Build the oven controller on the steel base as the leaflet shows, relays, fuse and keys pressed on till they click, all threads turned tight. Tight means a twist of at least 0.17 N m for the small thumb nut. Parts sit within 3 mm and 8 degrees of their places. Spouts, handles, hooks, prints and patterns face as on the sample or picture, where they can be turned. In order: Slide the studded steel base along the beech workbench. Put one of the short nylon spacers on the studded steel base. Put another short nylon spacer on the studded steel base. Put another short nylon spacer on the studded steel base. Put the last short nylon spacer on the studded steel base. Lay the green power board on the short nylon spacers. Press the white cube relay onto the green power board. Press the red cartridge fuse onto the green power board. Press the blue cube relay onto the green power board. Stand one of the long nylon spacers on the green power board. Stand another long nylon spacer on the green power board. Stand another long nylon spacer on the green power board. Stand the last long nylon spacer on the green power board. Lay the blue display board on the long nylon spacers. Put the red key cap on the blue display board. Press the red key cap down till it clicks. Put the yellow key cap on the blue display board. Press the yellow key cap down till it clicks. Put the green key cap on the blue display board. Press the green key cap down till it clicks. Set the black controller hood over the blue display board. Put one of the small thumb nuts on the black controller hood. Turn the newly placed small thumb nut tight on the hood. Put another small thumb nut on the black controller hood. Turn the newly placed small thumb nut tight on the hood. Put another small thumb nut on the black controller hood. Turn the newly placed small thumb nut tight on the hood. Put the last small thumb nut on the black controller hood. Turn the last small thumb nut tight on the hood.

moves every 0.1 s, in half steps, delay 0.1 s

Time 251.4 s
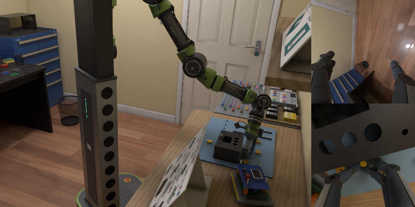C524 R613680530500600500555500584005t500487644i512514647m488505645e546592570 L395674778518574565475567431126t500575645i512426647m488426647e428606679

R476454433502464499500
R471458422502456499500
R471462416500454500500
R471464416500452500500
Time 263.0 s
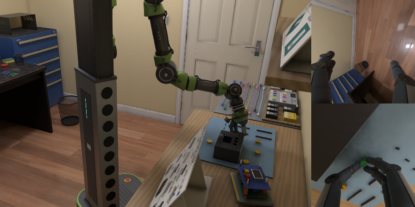C524 R611683569507599508456496590007t500486645i512515647m488506647e516605584 L394674778518574565475567430126t500575645i512426647m488426647e428606679

Rt500506498
hold
Ri500494498
Rt500503499
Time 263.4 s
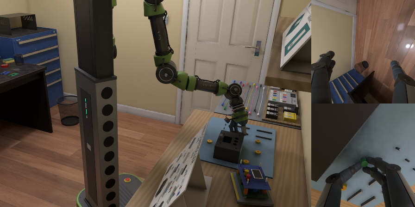C524 R611683569507599508456496590004t500489645i512515647m488505645e516605584 L394674778518574565475567430126t500575645i512426647m488426647e428606679

hold
hold
R499484498
R499464498
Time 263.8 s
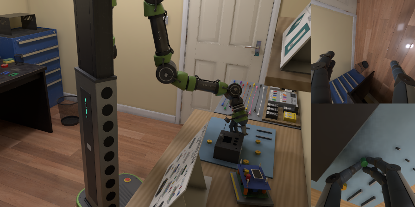C524 R611683569507599508456496590004t500489645i512515647m488505645e516605584 L394674778518574565475567430126t500575645i512426647m488426647e428606679

R499434496500502500500
R498412494500504500500
R495402483500510500500
R491408468501518502500
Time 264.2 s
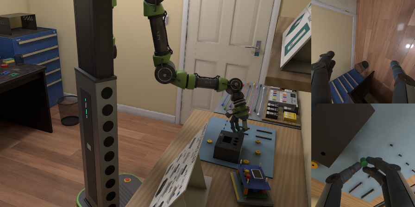C524 R611672568507599508457496590004t500489645i512515647m488505645e514605584 L394674778518574565475567430126t500575645i512426647m488426647e428606679

R488424444501530502500
R484442424501542502500
R482462401501554502500
R478478384501564502500
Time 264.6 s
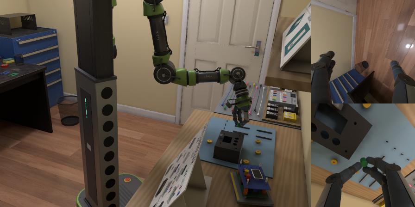C524 R609659559508599507475495597004t500489645i512515647m488505645e515605583 L394674778518574565475567430126t500575645i512426647m488426647e428606679

R476488372501570502500
R473492366501574502500
R473494366501574502500
R473494366500574500500
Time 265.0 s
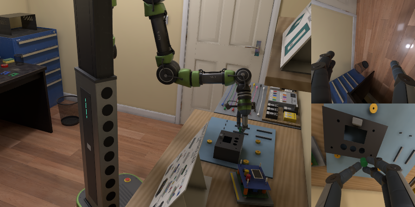C524 R605657537510599505517493598004t500489645i512515647m488505645e522603577 L394674778518574565475567430126t500575645i512426647m488426647e428606679

R473494366500574500500i500493498
R473494366500574500500
R473492366501574502500
R473494366501574502500
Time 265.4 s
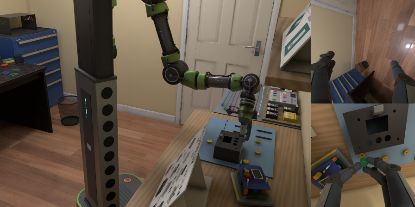C524 R601656514511599501558493581004t500488645i512515647m488505645e530599567 L394674778518574565475567431126t500575645i512426647m488426647e428606679

R473494369501574502500
R474498374500572500500
R479514394500560500500
R481532418500546500500
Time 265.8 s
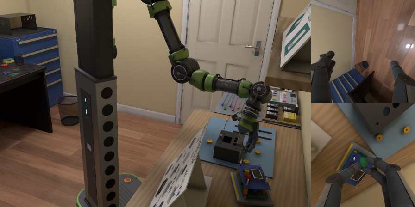C524 R597656491511599497587492549004t500488645i512515647m488505645e539591553 L394674778518574565475567431126t500575645i512426647m488426647e428606679

R487542452500528500500
R493540477
R498526494
hold
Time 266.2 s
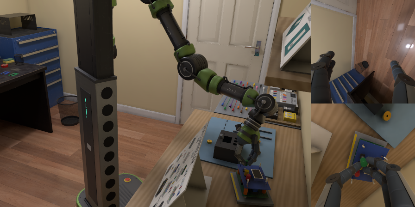C524 R595663482510599496594492534004t500488645i512515647m488505645e543586546 L394674778518574565475567431126t500575645i512426647m488426647e428606679

hold
hold
hold
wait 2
R497498503
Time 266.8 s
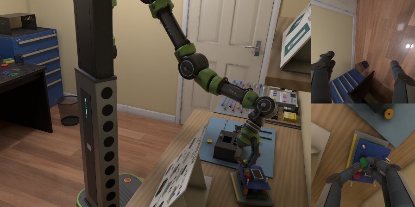C524 R595664483510599496594492534004t500488645i512515647m488505645e543586546 L394674778518574565475567431126t500575645i512426647m488426647e428606679

hold
hold
hold
R497504500506500495500
R496508498512500492500
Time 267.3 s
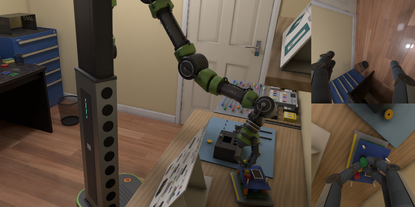C524 R595664483510599496594491534004t500488645i512515647m488505645e543586546 L394674778518574565475567431126t500575645i512426647m488426647e428606679

R495510497512500492500
R497510497508500493500
R499510498
R498510501
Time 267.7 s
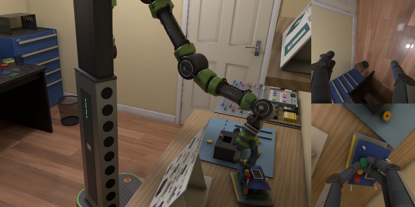C524 R595666483514599502593486533004t500488645i512515647m488505645e542585544 L394674778518574565475567431126t500575645i512426647m488426647e428606679

R498506501
hold
hold
hold
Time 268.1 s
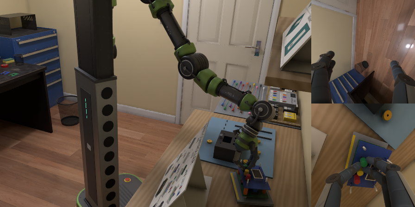C524 R595667483515599502593486533004t500488645i512515647m488505645e543585544 L394674778518574565475567431126t500575645i512426647m488426647e428606679

Rt500502500i500494498
Rt500501500i500498499
Rt500499500i500501500m500501500
Rt500498499i500503500m500503500
